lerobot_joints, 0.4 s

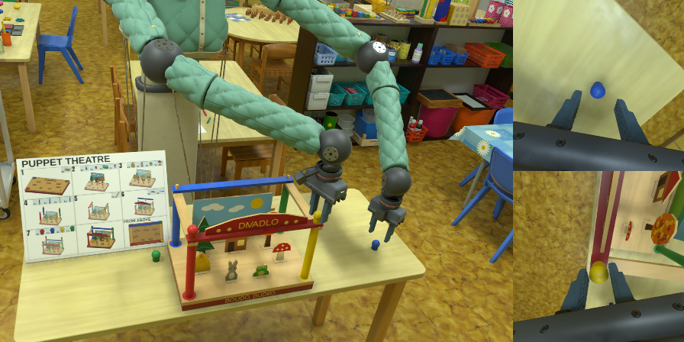R joints 75 -4 -91 46 -101 79 122, 943 192 269, 1 0 -100, -95 -32 -1, 31. L joints 61 47 -90 64 80 -62 -48, 852 509 67, 0 0 -100, 92 39 0, 50. Torso joints 912. Camera 1790 -392 1006, -77 35 -53, 35 93 11
{"right_j1.pos": 75.3, "right_j2.pos": -3.7, "right_j3.pos": -91.1, "right_j4.pos": 46.2, "right_j5.pos": -101.3, "right_j6.pos": 78.8, "right_j7.pos": 122.3, "right_grip.pos": 28, "left_j1.pos": 60.5, "left_j2.pos": 47.1, "left_j3.pos": -89.8, "left_j4.pos": 64.0, "left_j5.pos": 79.9, "left_j6.pos": -61.5, "left_j7.pos": -47.6, "left_grip.pos": 46, "t1.pos": 911.6}

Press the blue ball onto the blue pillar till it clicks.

{"right_j1.pos": 75.9, "right_j2.pos": -3.5, "right_j3.pos": -90.9, "right_j4.pos": 46.6, "right_j5.pos": -101.1, "right_j6.pos": 79.5, "right_j7.pos": 122.4, "right_grip.pos": 39, "left_j1.pos": 59.9, "left_j2.pos": 46.5, "left_j3.pos": -89.7, "left_j4.pos": 63.0, "left_j5.pos": 80.0, "left_j6.pos": -61.0, "left_j7.pos": -48.1, "left_grip.pos": 46, "t1.pos": 911.8}
